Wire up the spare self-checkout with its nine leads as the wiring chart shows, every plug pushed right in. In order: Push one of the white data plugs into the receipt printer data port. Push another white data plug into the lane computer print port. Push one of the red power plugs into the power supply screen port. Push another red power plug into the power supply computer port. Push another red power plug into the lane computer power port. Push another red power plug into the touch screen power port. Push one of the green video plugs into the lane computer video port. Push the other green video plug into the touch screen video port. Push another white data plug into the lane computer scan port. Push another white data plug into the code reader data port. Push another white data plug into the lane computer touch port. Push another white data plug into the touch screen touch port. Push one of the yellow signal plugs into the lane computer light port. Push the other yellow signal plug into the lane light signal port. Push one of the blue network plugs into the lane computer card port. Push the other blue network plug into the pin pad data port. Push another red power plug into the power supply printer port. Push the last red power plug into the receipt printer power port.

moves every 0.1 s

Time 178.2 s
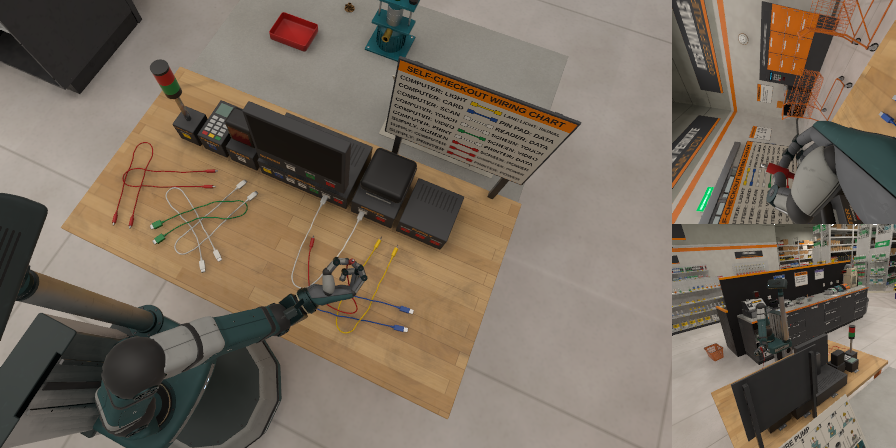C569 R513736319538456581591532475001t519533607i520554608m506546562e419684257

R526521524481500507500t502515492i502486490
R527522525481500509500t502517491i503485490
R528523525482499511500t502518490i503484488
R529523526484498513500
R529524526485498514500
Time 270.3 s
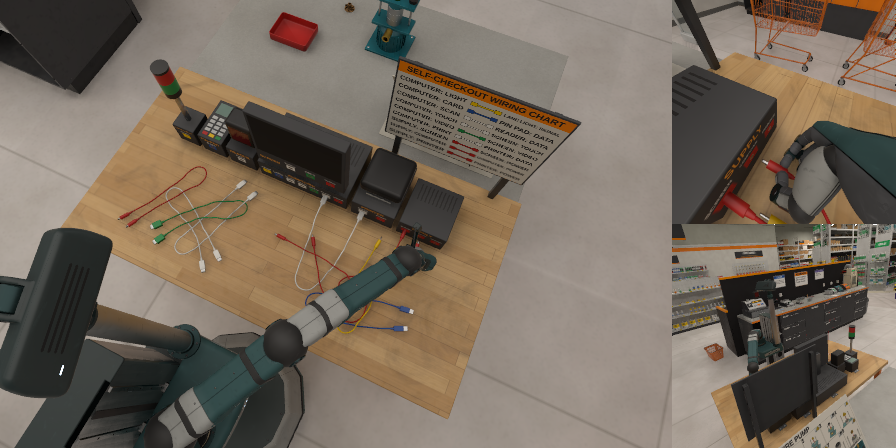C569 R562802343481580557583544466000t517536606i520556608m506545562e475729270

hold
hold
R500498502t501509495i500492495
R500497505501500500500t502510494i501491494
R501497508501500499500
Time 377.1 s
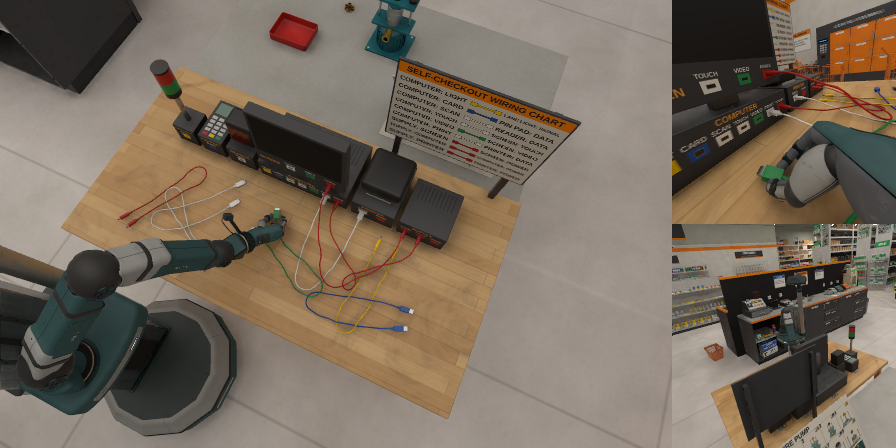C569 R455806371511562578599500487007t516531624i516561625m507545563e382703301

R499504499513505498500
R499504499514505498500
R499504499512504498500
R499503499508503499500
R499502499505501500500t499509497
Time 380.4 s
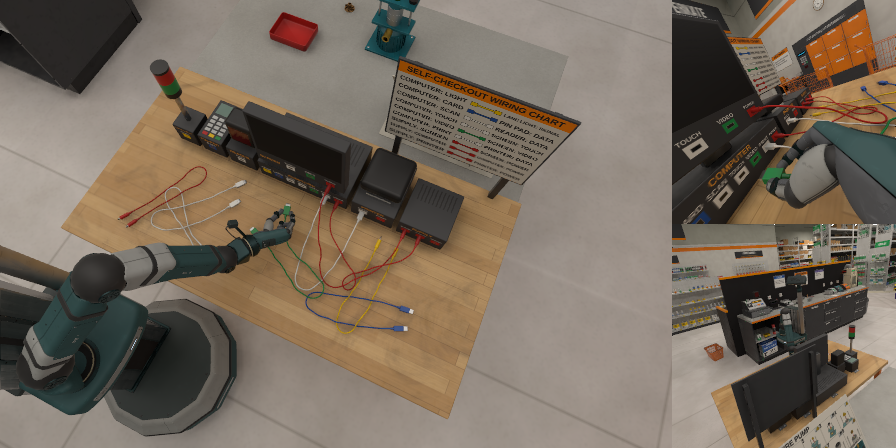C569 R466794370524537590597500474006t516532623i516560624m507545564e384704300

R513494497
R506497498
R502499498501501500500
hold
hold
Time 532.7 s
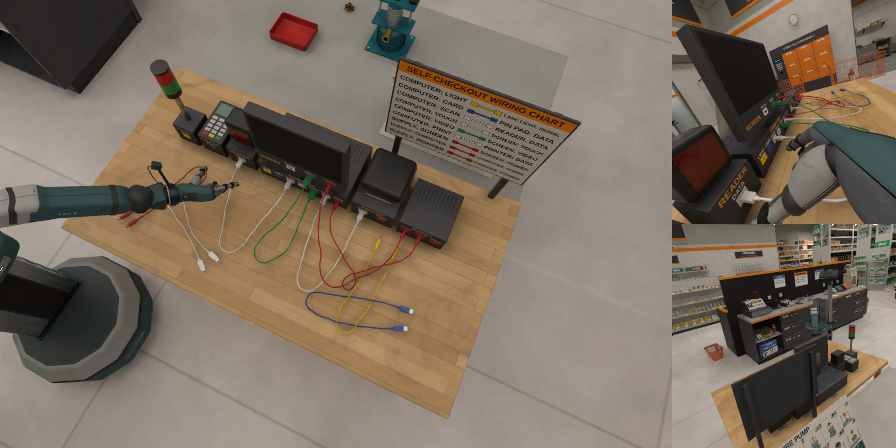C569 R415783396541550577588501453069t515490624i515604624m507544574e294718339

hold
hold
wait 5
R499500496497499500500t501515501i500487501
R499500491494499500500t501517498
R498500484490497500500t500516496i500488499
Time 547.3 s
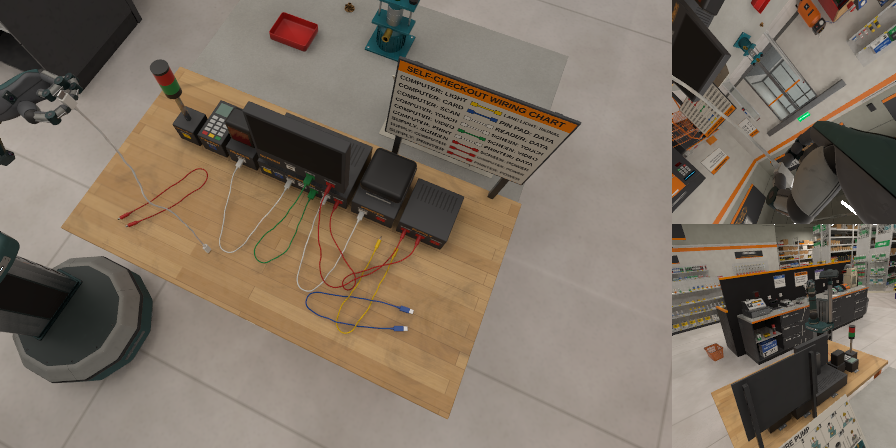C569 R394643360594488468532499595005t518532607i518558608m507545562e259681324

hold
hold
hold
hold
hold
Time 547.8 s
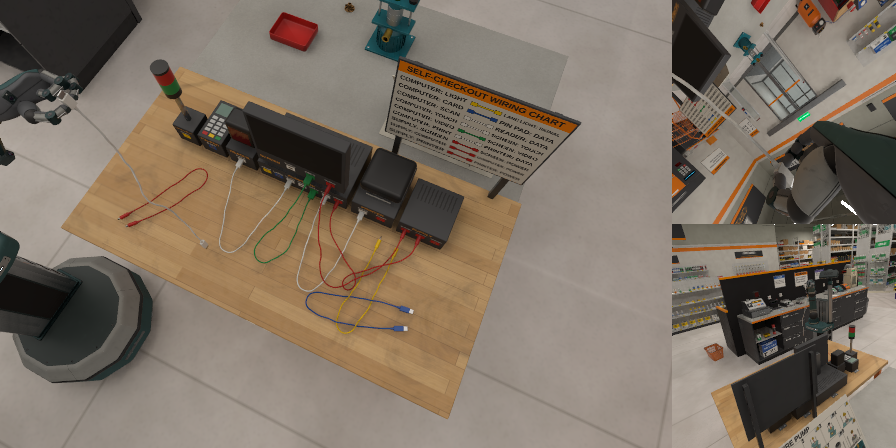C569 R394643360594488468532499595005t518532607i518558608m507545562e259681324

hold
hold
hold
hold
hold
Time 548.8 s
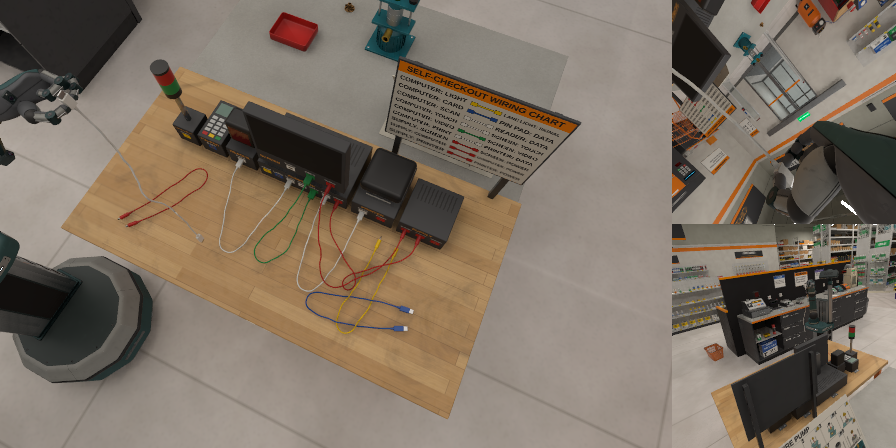C569 R394643360594488468532499595005t518532607i518558608m507545562e259681324

hold
R495500508500498500500
R489501517500497500500t498504497m500500501
R480501530500494500500
R474500539500492500500
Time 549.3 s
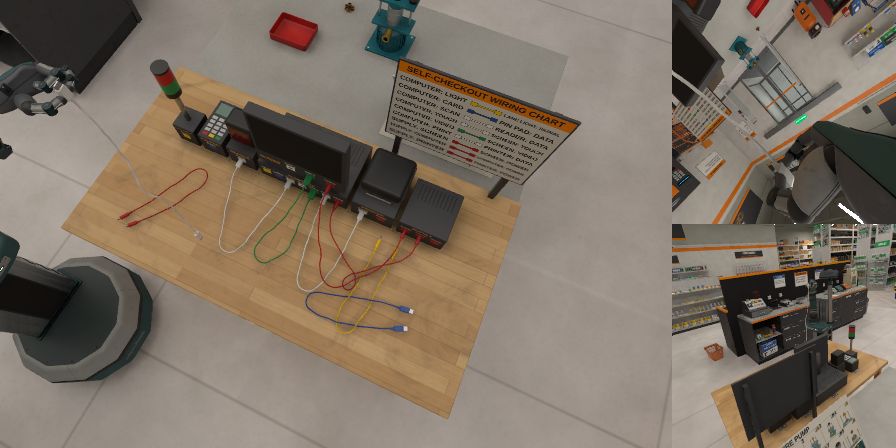C569 R390643366595488472528499596005t518532607i518558608m507545562e255680324

R470501545500491500500
R469501547500491500500t499506496i502488492
R470502547499491500500t500508495i503486491
R472502544499491500500t500510494i503485490
R478501535500493500500t501511494i504484489
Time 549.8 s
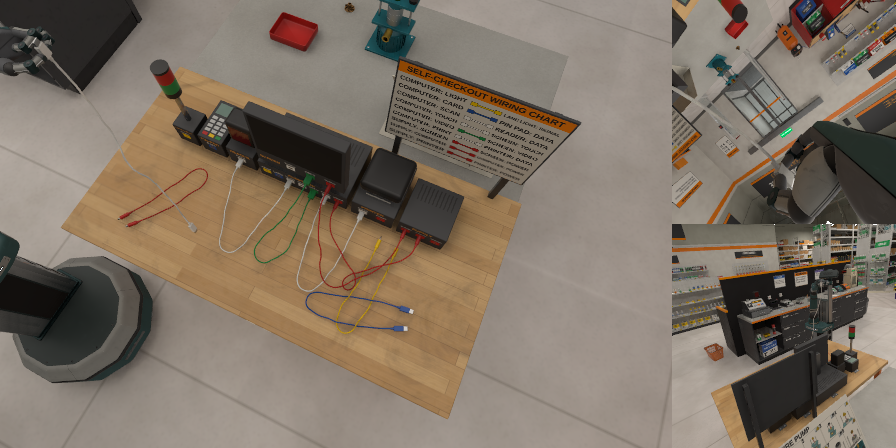C569 R376644389598487487513500599005t517532607i518558608m507545563e248678326

R484500524500495500500t501513492i504482487
R491500513t500509495i502486491
R497500505500499500500t499505497i502489493m500500499
Rt499504497
hold
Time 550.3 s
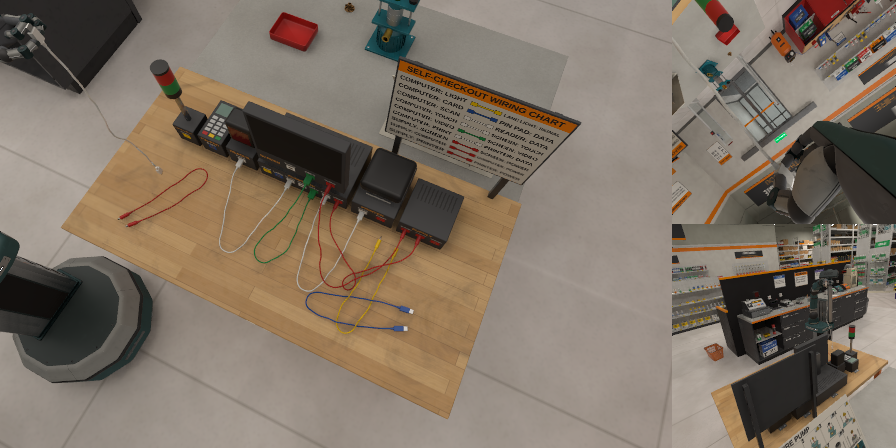C569 R372644396599487492508500600005t517532607i518558608m507545562e247678327

hold
hold
hold
hold
B502500500
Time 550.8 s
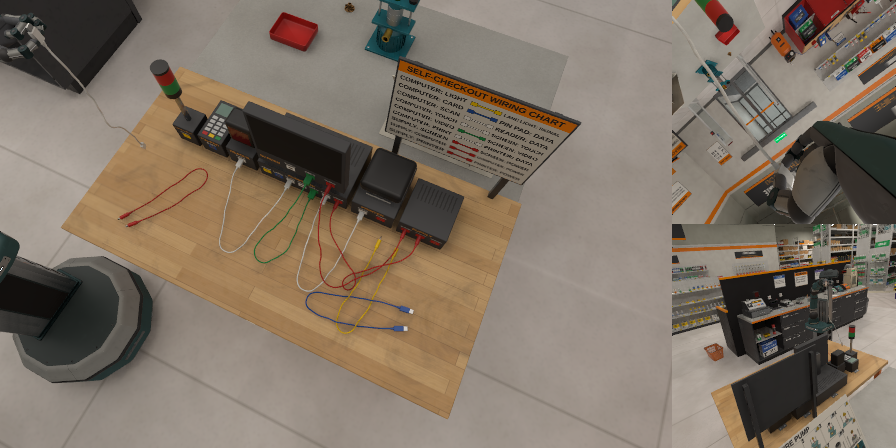C569 R372644396599487492508500600005t517532607i518558608m507545562e247678327

B509500500
B522500501
B535500502
B547500502
B556500503
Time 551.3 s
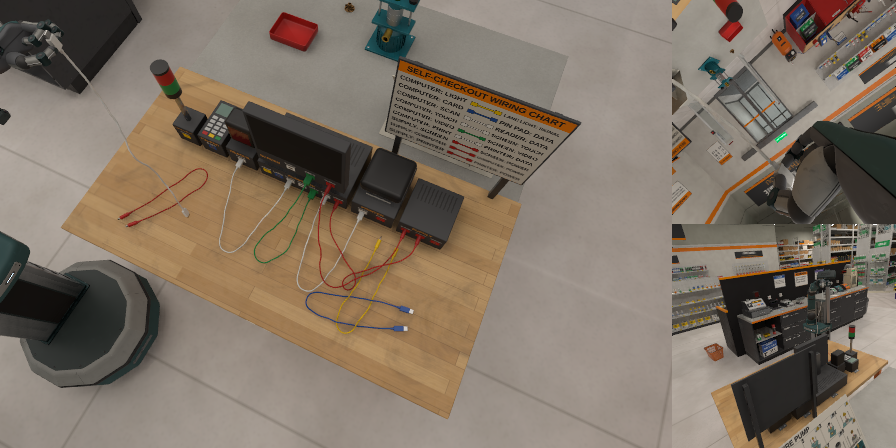C569 R383644391599487492508500600005t517531607i518558608m507545562e259678321

R500500500 B562500503
B566500504
B567500504
B566500504
B561500503
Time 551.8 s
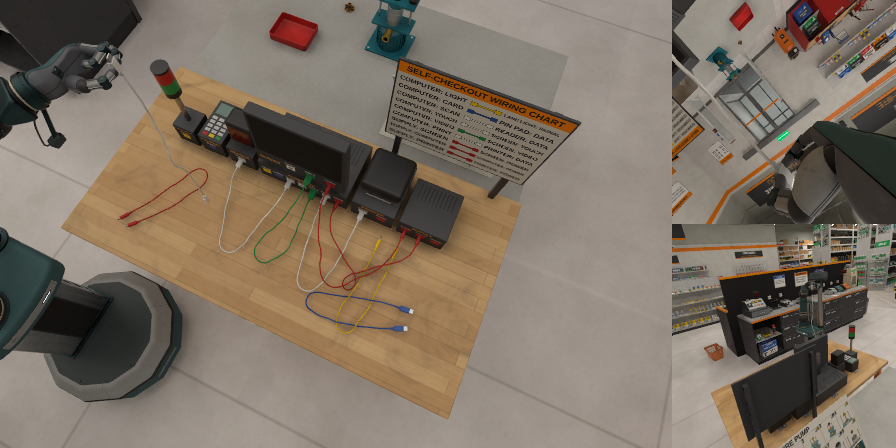C569 R412644378599487493507500600005t517531607i518558608m507545562e289678307

B554500503
B544500503
B532500502
B519500501
hold
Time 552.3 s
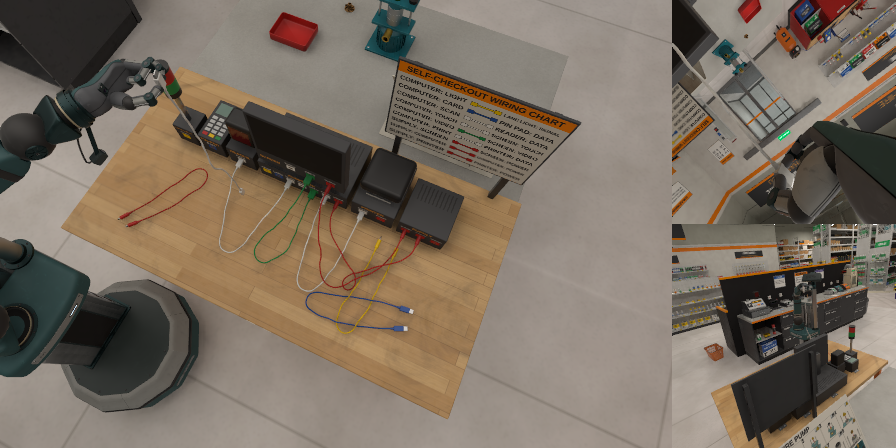C569 R430644371599487494506500600005t517531607i518558608m507545562e307678299

hold
hold
hold
hold
hold
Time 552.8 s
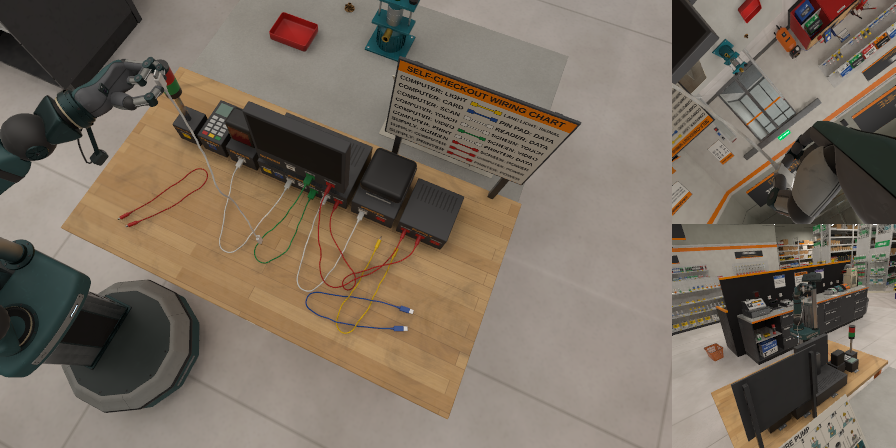C569 R430644371599487494506500600005t517531607i518558608m507545562e307678299

hold
hold
hold
hold
hold
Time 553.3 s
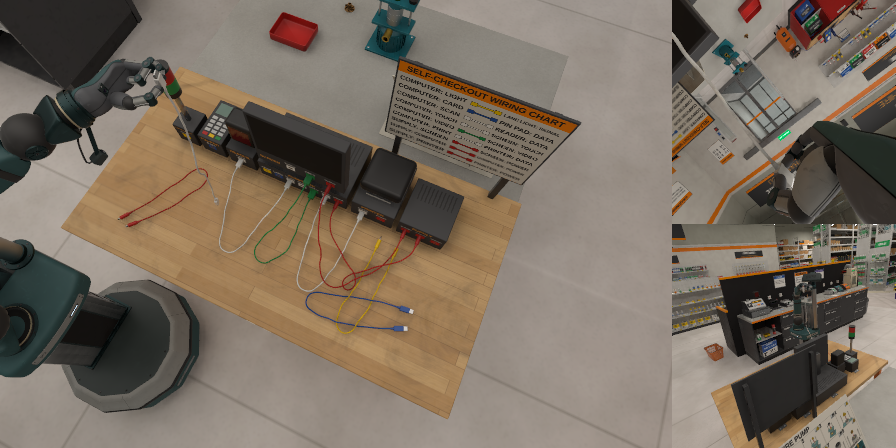C569 R430644371599487494506500600005t517531607i518558608m507545562e307678299

hold
R494500505500499500500
R486500511500497500500
R476500520500495500500
R469501526500493500500
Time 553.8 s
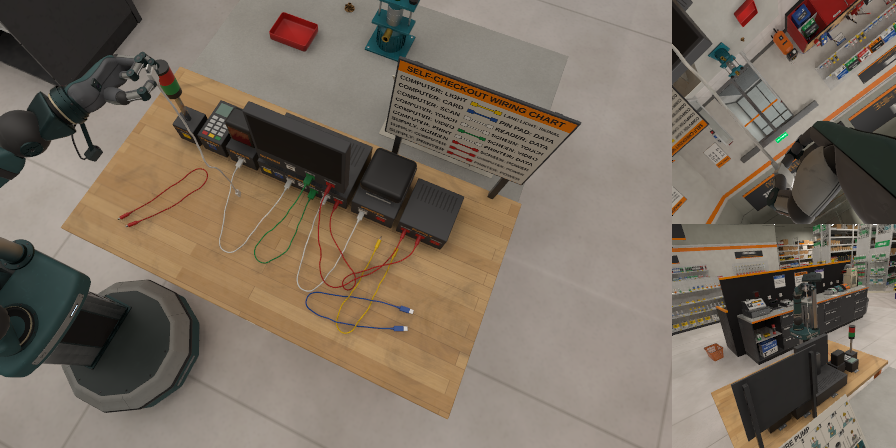C569 R425644375599487498502500600005t517531607i518558608m507545562e305677298

R464501531500492499500
R462502533500491499500t499505496m500500501
R463502533500491500500t499507495i503487492
R466502530500492500500t499509495i503486491
R473501523500494500500t500511494i504485490
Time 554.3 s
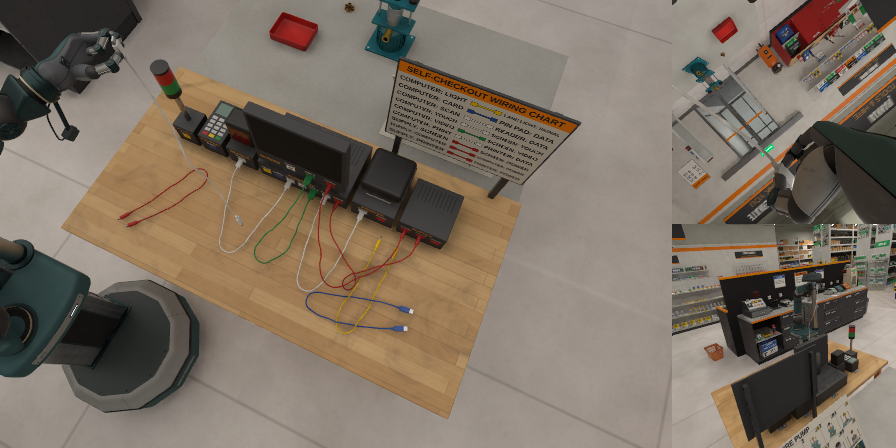C569 R407645391598486512487500599005t517532607i518558608m507545563e299675297

R481500516500496500500t500510494i503485490
R490500509t499505496i502489493m500500499
R496500504500499500500t499504497
hold
hold
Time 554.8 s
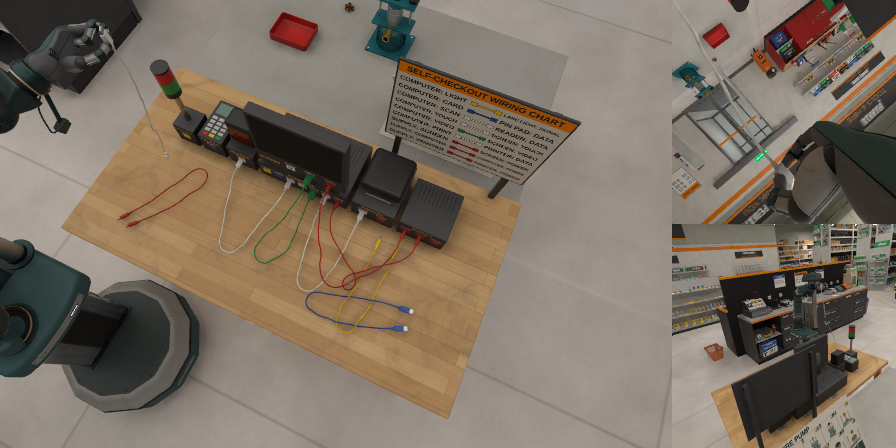C569 R402645396598486516483500599005t517531607i518558608m507545562e297675297

hold
hold
hold
hold
hold
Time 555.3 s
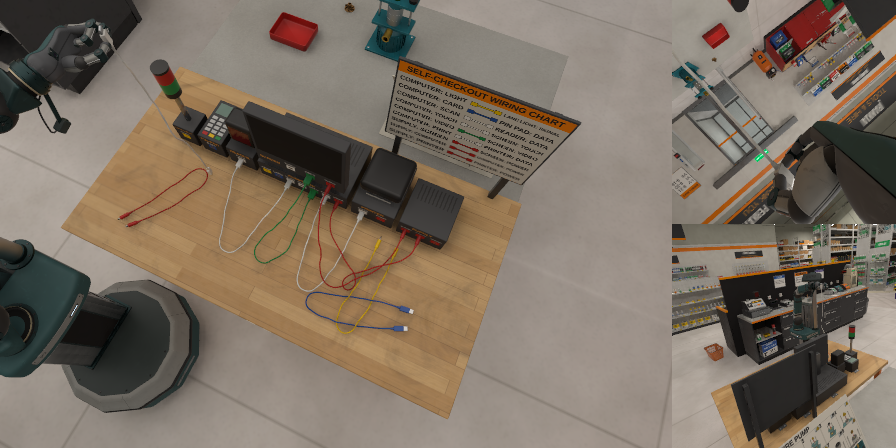C569 R402645396598486517483500599005t517531607i518558608m507545562e297675297

hold
hold
hold
hold
hold
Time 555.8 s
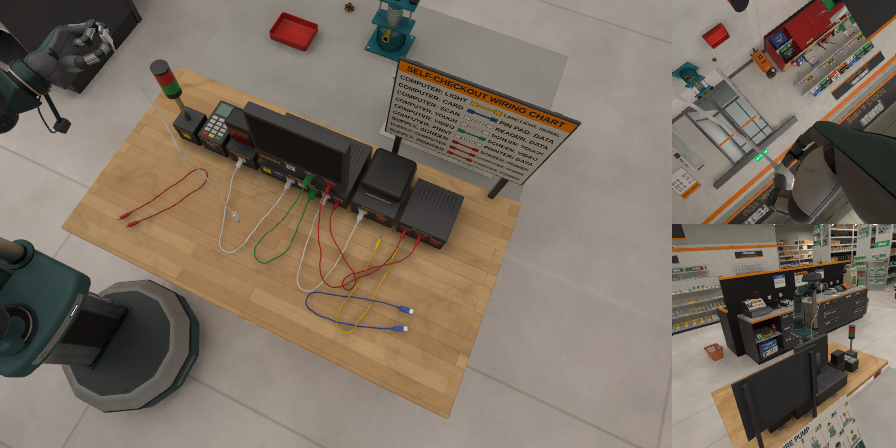C569 R402645396598486517483500599005t517531608i518558608m507545562e297675297

hold
hold
hold
hold
hold
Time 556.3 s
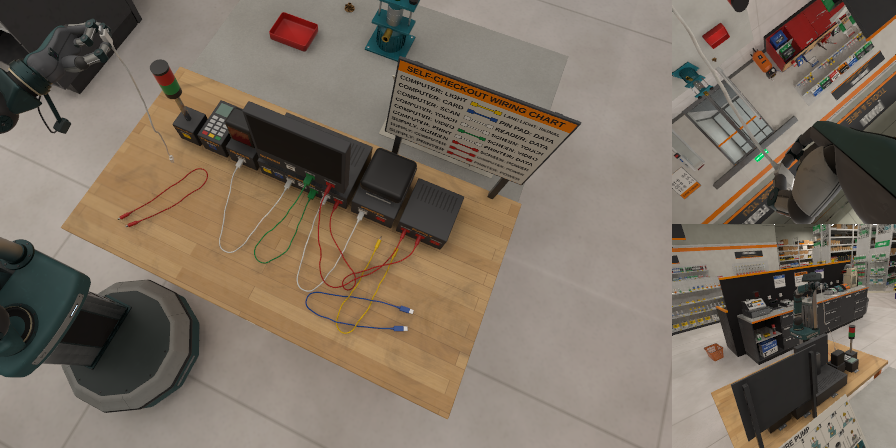C569 R402645396598486517483500599005t517531607i518558608m507545562e297675297

hold
hold
hold
hold
hold
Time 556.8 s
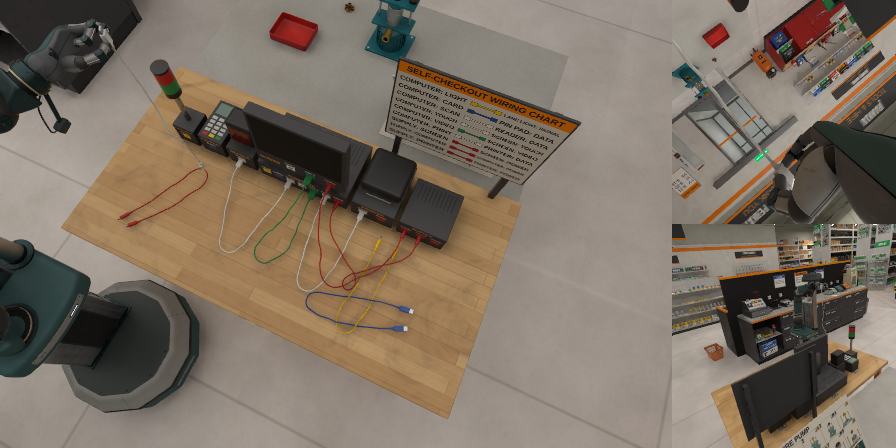C569 R402645396598486516483500599005t517531608i518558608m507545562e297675297

hold
hold
hold
hold
hold
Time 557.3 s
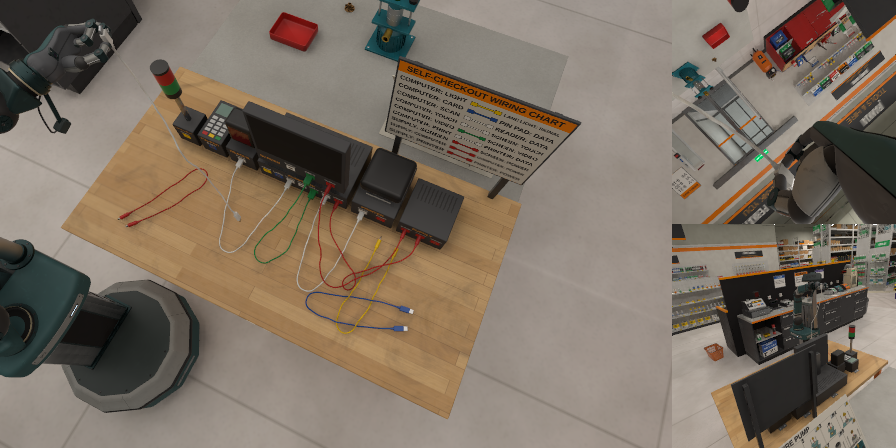C569 R402645396598486516483500599005t517531608i518558608m507545562e297675297

hold
hold
R500508495
R500518490500501500500
R500528482500502500500
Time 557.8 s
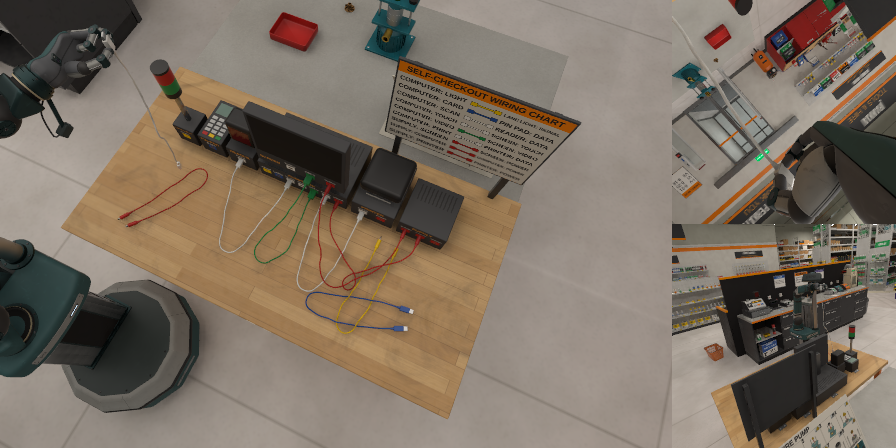C569 R402649394598486516484500599005t517531608i518558608m507545562e296675295

R501534475501503500500t500506496i503488493m500500501
R503534467502505501500t500508495i503487492
R504531460503506501500t500510494i503485490
R505525456504507501500t500512493
R505522453504507501500t501513492i503483488
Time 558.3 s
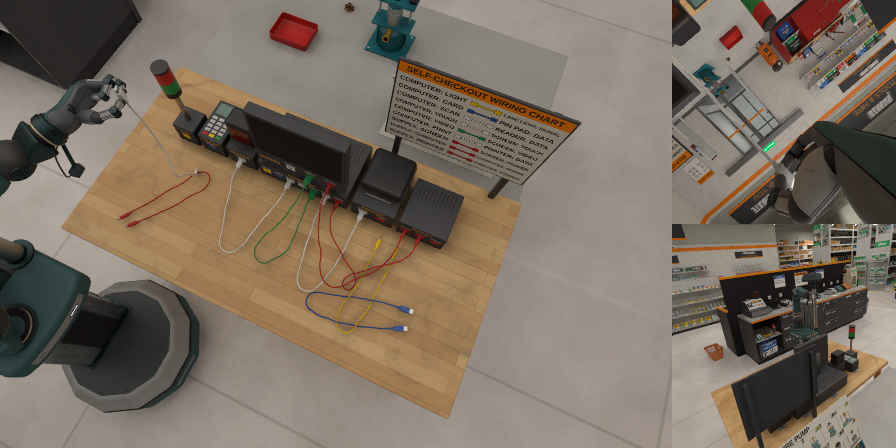C569 R403665377599486507492495600005t517532608i518558608m507545563e287673286

R506521452504508501500t501514491i504482487
R506521452504508501500
R506524454504508501500
R506528457504508501500
R505533461504507501500
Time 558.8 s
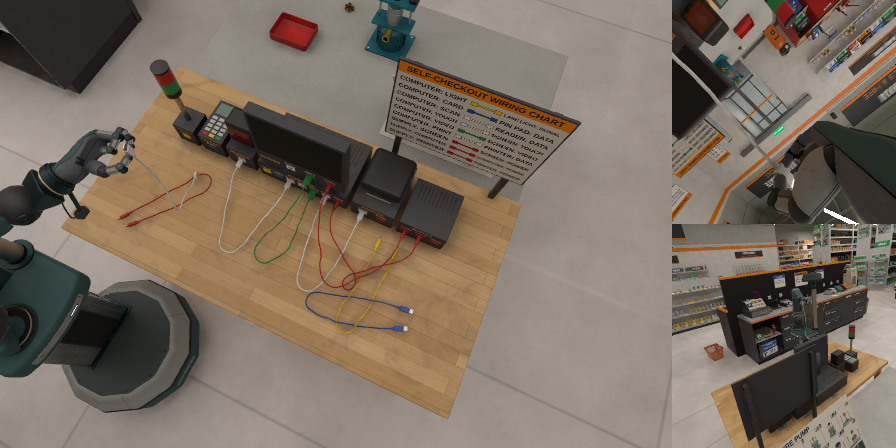C569 R405677354599487494505488599005t517532608i519558608m507545563e278674279

R504537464504506501500
R503541467504506501500
R503543470503505501500
R503544472503505501500
R502545473503505501500
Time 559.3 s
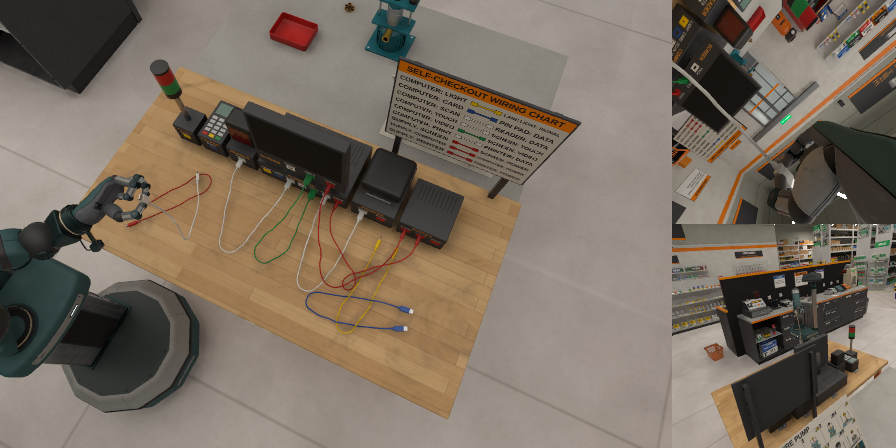C569 R406698338598489484514482597005t517532608i519558608m507545563e277674280

R502545472503505502500t501513493i503484489
R502544472503505502500t501514491i503483487
R502543473503505501500t501513492i503484488
R501540475503505500500t501512493i503484489
R501532480502504500500t501510494i502486490
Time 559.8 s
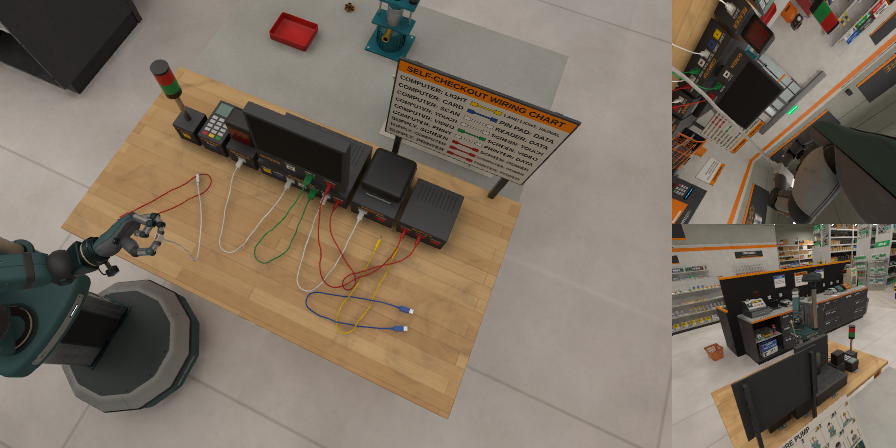C569 R406721325597492475523477595005t517532607i519558608m507545563e284673283

R501522485502503501500t501507495i502488492m500500499
R501511492t500505497i501490494
Ri501490494
hold
Rm500500501
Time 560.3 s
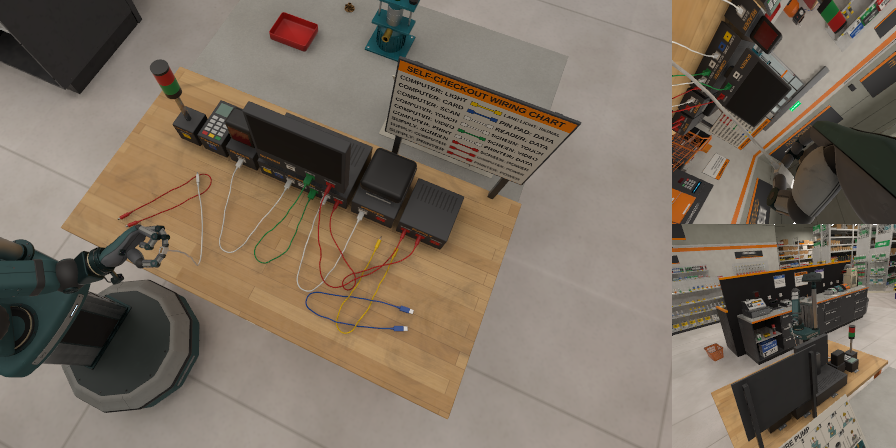C569 R406727321596494473525475594005t517531608i519558608m507545562e287673285

hold
R500500499
hold
hold
R509500497499501501500
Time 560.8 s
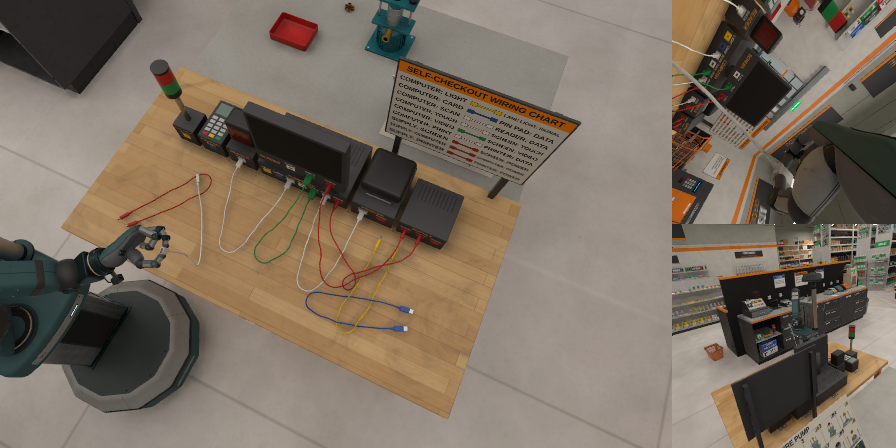C569 R407727321596494472525475594005t517532608i519558608m507545563e287673285

R519500495499503502500
R528500492499504504500
R532499490499504505500
R534499488499505505500t500506496
R536500489499504505500t500507495i502488492
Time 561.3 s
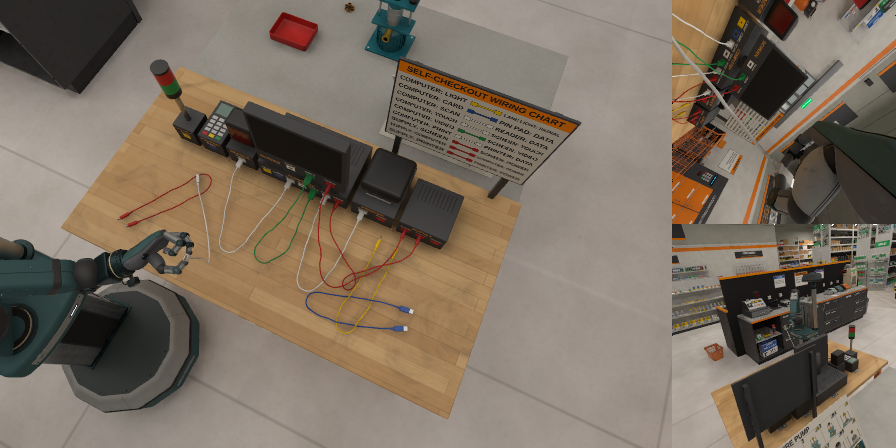C569 R422727316594500466534480592005t517532608i519558608m507545563e295674287

R537500489499504505500t500509494i502486491
R535501491497504505500t501511494i503485490
R531505498493502504500t501513493i502484489
R525510508489500502500t501514491i502482487
R515514518485498500500
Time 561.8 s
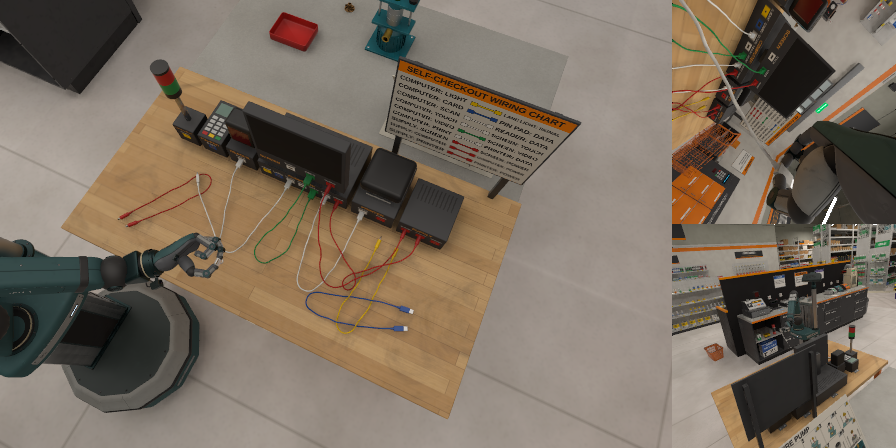C569 R438730315593501462538493592005t518532608i519558608m507545563e307676290

R505515525482496498500
R500516528481495497500t500510493i502485490m500500499
R499517528481495497500t500506496i501489493
R500517528482495497500t500504497i501490494
R500517529482494497500
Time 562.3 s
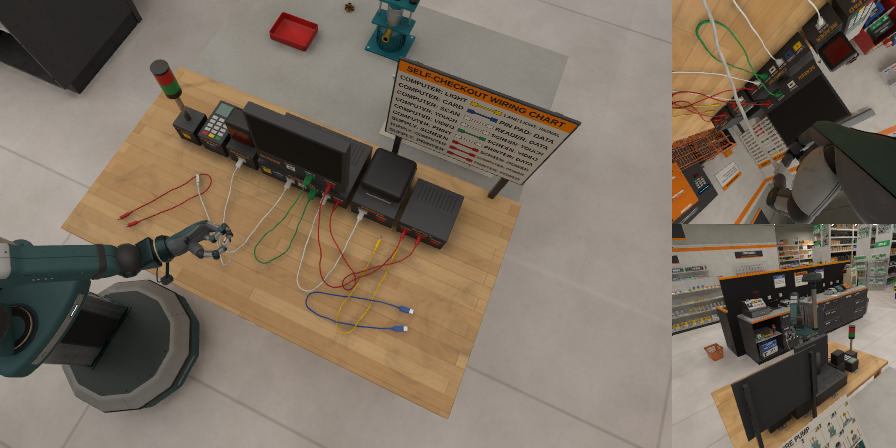C569 R439738329595485472530522593005t518532608i519558608m507545562e315679294

R500518531482494499500
R499519533482493501500
R499520534482493502500
R499520534482493504500t499506496m500500501
R500520535483492506500t500507495i502488492
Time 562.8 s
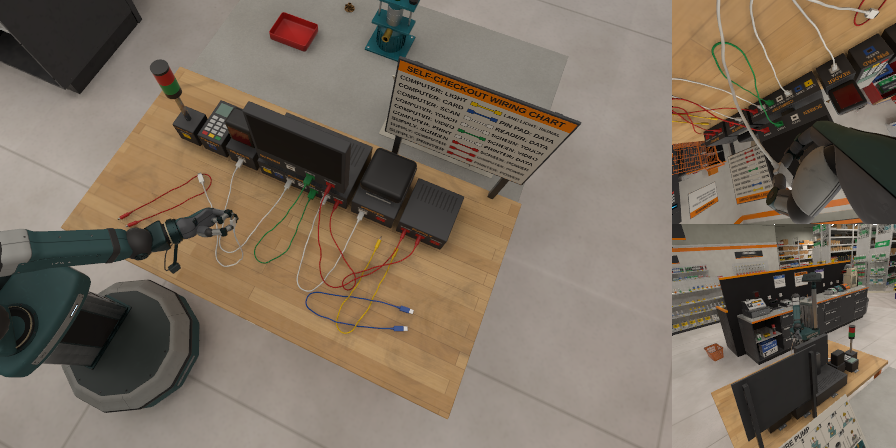C569 R439748347598482490518552584005t518532607i519558608m507545562e320683300

R499520535484492507500t500509494i502486491
R499521533484492508500t501511494i501485490
R499522529484492509500t501512493i499484489
R499522523485493511500t501511494i501485490
R498523518486495512500t501513492i503484489
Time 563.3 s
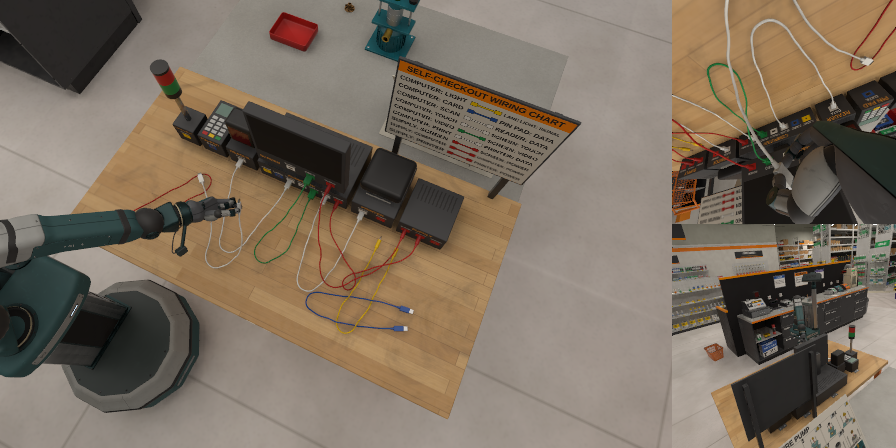C569 R439760361600497506498574567005t518532608i520558608m507545563e324686306

R498523513487496514500t501514491i503482488
R499524509488497515500
R499523507488497515500t500513492i503484489
R498524506488497515500t501514491i504483488
R498524506488497515500t500513492i503484489
